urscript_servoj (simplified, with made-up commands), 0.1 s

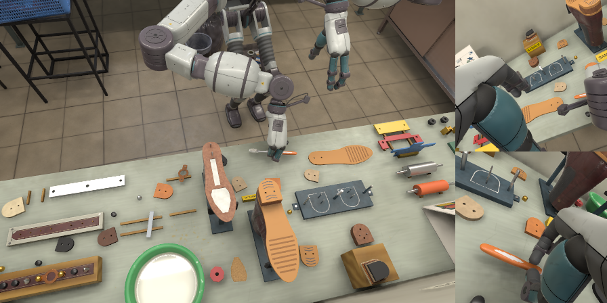R joints 123 52 -92 111 46 -84 88, 805 -251 24, 6 -4 -100, 90 -44 7, 0, tips 24 42 133, 27 71 135, 9 55 78. L joints 142 24 -79 109 72 -98 82, 692 -81 293, 0 0 -100, -100 0 0, 119, tips 22 14 152, 30 -130 154, 6 -130 154. Torso joints 280. Base. Camera 1236 -602 909, -47 18 -86, 31 95 3
right: servoj([2.1484, 0.9143, -1.6099, 1.9344, 0.7957, -1.4655, 1.5360])
right: rq_move(254)
right: set_thumb([0.024, 0.042, 0.133])
right: set_index([0.027, 0.071, 0.135])
right: set_middle([0.009, 0.055, 0.078])
left: servoj([2.4779, 0.4108, -1.3789, 1.8993, 1.2620, -1.7129, 1.4347])
left: rq_move(0)
left: set_thumb([0.022, 0.014, 0.152])
left: set_index([0.030, -0.130, 0.154])
left: set_middle([0.006, -0.130, 0.154])
set_torso([0.280])
set_base([0.000, 0.000, 0.0000])

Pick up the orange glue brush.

right: servoj([2.1508, 0.9210, -1.6068, 1.9482, 0.7980, -1.4739, 1.5381])
right: rq_move(255)
right: set_thumb([0.025, 0.045, 0.132])
right: set_index([0.028, 0.067, 0.133])
